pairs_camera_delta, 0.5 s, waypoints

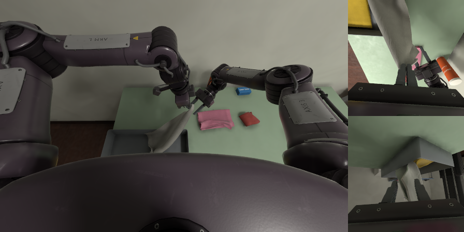R 107 -35 683, -68 71 20, 62 70 -37, 40. L 63 -53 527, 32 39 87, 0 -91 41, 2. Base. Head 0 62. Camera 772, 0 -47 -89

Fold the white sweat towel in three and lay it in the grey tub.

R: position x=+1 y=+0 z=+0 grip=-40 | L: position x=+0 y=+0 z=+0 rotation rx=-0.1 ry=+0.0 rz=+0.0 grip=-2 | base forward=+0 left=+0 turn_left=+0.0
